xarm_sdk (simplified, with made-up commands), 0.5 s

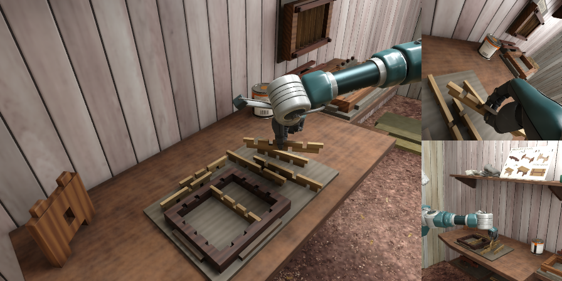R 458 -391 110, 3 -7 -100, 34 -94 8, 5, tips 15 38 124, 24 58 125, 7 58 125, -10 42 57, -22 41 51. Base. Camera 203 200 544, 54 -64 -55, -80 -60 -9
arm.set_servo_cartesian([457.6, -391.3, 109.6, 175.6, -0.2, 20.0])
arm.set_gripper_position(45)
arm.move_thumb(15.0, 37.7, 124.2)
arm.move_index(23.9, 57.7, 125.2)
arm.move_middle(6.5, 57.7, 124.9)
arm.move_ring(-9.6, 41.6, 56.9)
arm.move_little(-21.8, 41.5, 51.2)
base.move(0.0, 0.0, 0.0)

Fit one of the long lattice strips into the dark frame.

arm.set_servo_cartesian([452.4, -258.1, 106.3, 175.4, 0.5, 54.3])
arm.set_gripper_position(0)
arm.move_thumb(16.9, 49.8, 120.4)
arm.move_index(22.9, 52.2, 123.8)
arm.move_middle(5.6, 52.5, 122.9)
arm.move_ring(-10.6, 42.6, 55.9)
arm.move_little(-21.5, 41.6, 50.7)
base.move(0.1, -0.1, 0.0)
